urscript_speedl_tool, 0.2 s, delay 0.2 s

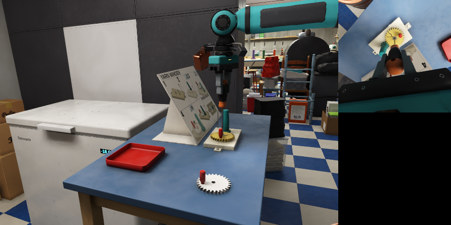R 187 145 841, -1 100 1, -76 0 -65, 31. Camera 347, -1 25 97, 100 5 0

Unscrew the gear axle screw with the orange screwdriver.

speedl(in_tool([-0.001, -0.005, 0.000, -0.01, -0.02, -2.01]), a=5)
rq_move(205)
